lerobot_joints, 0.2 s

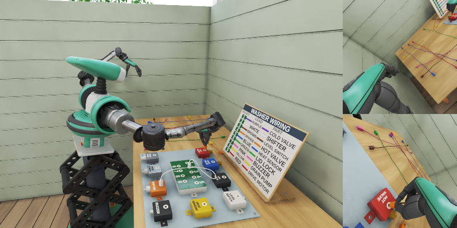R joints 74 75 -58 76 123 -83 -91, 512 -420 79, 19 6 -98, 9 99 8, 0, tips 15 40 123, 17 52 124, 6 44 71, -10 40 63, -21 39 57. L joints 18 109 29 92 125 -89 -14, 414 388 381, 0 0 -100, -85 52 0, 96, tips 15 12 123, 21 -106 124, 4 -106 125, -13 -107 122, -28 -104 102. Torso joints 205. Base. Camera -182 -1181 594, 50 81 -32, 85 -53 0
{"right_j1.pos": 73.9, "right_j2.pos": 75.4, "right_j3.pos": -58.0, "right_j4.pos": 75.6, "right_j5.pos": 123.4, "right_j6.pos": -82.8, "right_j7.pos": -90.6, "right_grip.pos": 0, "right_thumb_x.pos": 15.3, "right_thumb_y.pos": 40.5, "right_thumb_z.pos": 122.6, "right_index_x.pos": 16.9, "right_index_y.pos": 52.4, "right_index_z.pos": 124.1, "right_middle_x.pos": 6.1, "right_middle_y.pos": 43.5, "right_middle_z.pos": 70.9, "right_ring_x.pos": -9.6, "right_ring_y.pos": 40.2, "right_ring_z.pos": 63.4, "right_little_x.pos": -21.2, "right_little_y.pos": 39.3, "right_little_z.pos": 57.3, "left_j1.pos": 18.0, "left_j2.pos": 109.1, "left_j3.pos": 29.0, "left_j4.pos": 92.3, "left_j5.pos": 125.4, "left_j6.pos": -88.6, "left_j7.pos": -14.4, "left_grip.pos": 100, "left_thumb_x.pos": 15.0, "left_thumb_y.pos": 12.0, "left_thumb_z.pos": 123.1, "left_index_x.pos": 21.1, "left_index_y.pos": -105.7, "left_index_z.pos": 124.2, "left_middle_x.pos": 4.0, "left_middle_y.pos": -106.2, "left_middle_z.pos": 125.3, "left_ring_x.pos": -12.5, "left_ring_y.pos": -106.9, "left_ring_z.pos": 121.6, "left_little_x.pos": -28.1, "left_little_y.pos": -104.4, "left_little_z.pos": 102.2, "t1.pos": 204.9, "forward.pos": 0.0, "left.pos": 0.0, "turn_left.pos": 0.0}

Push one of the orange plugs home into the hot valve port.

{"right_j1.pos": 72.6, "right_j2.pos": 74.9, "right_j3.pos": -58.4, "right_j4.pos": 74.6, "right_j5.pos": 123.4, "right_j6.pos": -81.9, "right_j7.pos": -91.9, "right_grip.pos": 0, "right_thumb_x.pos": 15.3, "right_thumb_y.pos": 41.5, "right_thumb_z.pos": 122.6, "right_index_x.pos": 16.9, "right_index_y.pos": 51.4, "right_index_z.pos": 123.8, "right_middle_x.pos": 6.1, "right_middle_y.pos": 43.5, "right_middle_z.pos": 67.9, "right_ring_x.pos": -9.6, "right_ring_y.pos": 40.2, "right_ring_z.pos": 60.4, "right_little_x.pos": -20.9, "right_little_y.pos": 39.3, "right_little_z.pos": 55.3, "left_j1.pos": 17.3, "left_j2.pos": 109.7, "left_j3.pos": 29.1, "left_j4.pos": 92.1, "left_j5.pos": 125.7, "left_j6.pos": -88.1, "left_j7.pos": -14.5, "left_grip.pos": 100, "left_thumb_x.pos": 15.0, "left_thumb_y.pos": 12.0, "left_thumb_z.pos": 123.1, "left_index_x.pos": 21.1, "left_index_y.pos": -105.7, "left_index_z.pos": 124.2, "left_middle_x.pos": 4.0, "left_middle_y.pos": -106.2, "left_middle_z.pos": 125.3, "left_ring_x.pos": -12.6, "left_ring_y.pos": -106.9, "left_ring_z.pos": 121.5, "left_little_x.pos": -28.1, "left_little_y.pos": -104.4, "left_little_z.pos": 102.2, "t1.pos": 204.7, "forward.pos": 0.2, "left.pos": 0.1, "turn_left.pos": 0.0}
